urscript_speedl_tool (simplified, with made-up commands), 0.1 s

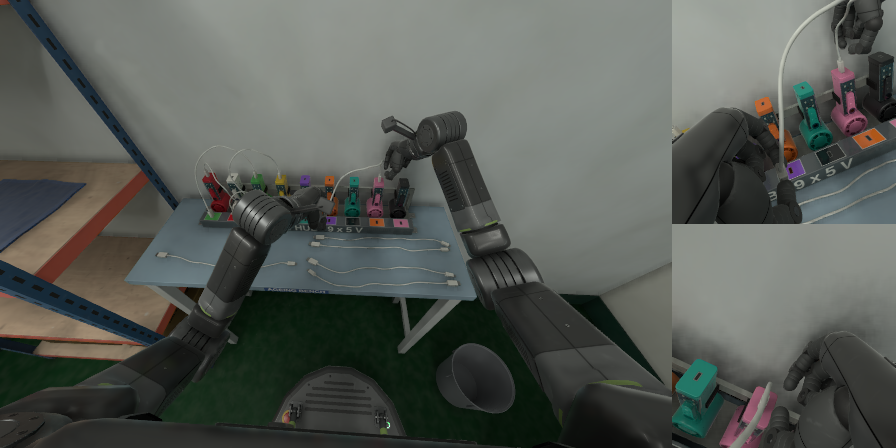R 146 405 544, -29 96 1, 5 0 100, 8, tips 18 31 107, 18 64 108, 6 43 73, -10 40 65, -22 39 59. L -27 421 382, 38 91 17, -5 21 -98, 4, tips 17 -33 106, 19 -60 108, 6 -45 62, -10 -43 56, -22 -42 51. Base. Camera 579, 0 76 65, 100 0 0

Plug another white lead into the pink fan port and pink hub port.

right: speedl(in_tool([0.000, 0.000, 0.000, 0.00, 0.00, 0.00]), a=5)
right: rq_move(234)
right: set_thumb([-0.003, 0.005, -0.012])
right: set_index([0.000, 0.000, 0.000])
right: set_middle([0.000, 0.000, 0.000])
right: set_ring([0.000, 0.000, 0.000])
right: set_little([0.000, 0.000, 0.000])
left: speedl(in_tool([0.000, 0.000, 0.000, 0.00, 0.00, 0.00]), a=5)
left: rq_move(255)
left: set_thumb([0.000, 0.000, 0.000])
left: set_index([0.000, 0.000, 0.000])
left: set_middle([0.000, 0.000, 0.000])
left: set_ring([0.000, 0.000, 0.000])
left: set_little([0.000, 0.000, 0.000])
set_base([0.000, 0.000, 0.00])
